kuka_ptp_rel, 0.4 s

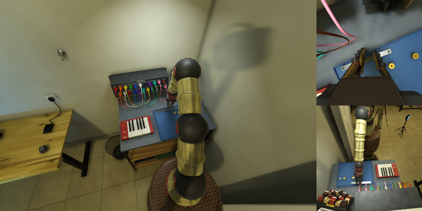R joints 32 40 12 97 -12 10 19, 613 -377 81, 27 -22 -94, -64 -76 -1, 27. Torso joints 273. Base. Camera 43 144 961, 54 -35 -77, -55 -84 0

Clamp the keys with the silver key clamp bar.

PTP_REL {A1 0.39, A2 2.81, A3 -1.15, A4 -7.32, A5 1.45, A6 15.97, A7 25.03}
